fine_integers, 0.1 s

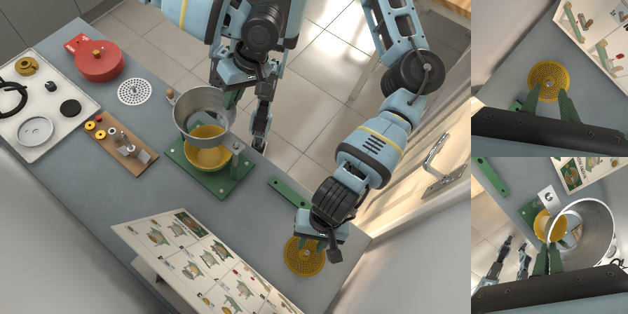R 410 79 244, 24 -21 -95, 71 -62 32, 5. L 621 364 68, 25 5 -97, 15 -99 -1, 35. Base. Camera 832 217 884, -42 -11 -90, -32 95 3
40955,7903,24366,25851,11736,1900,451,62141,36385,6813,-30789,-2253,-3964,3483,0,0,0

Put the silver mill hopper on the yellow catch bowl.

40947,7908,23957,25793,11715,1939,39,62126,36386,6829,-30788,-2253,-3967,3483,-3,-4,0
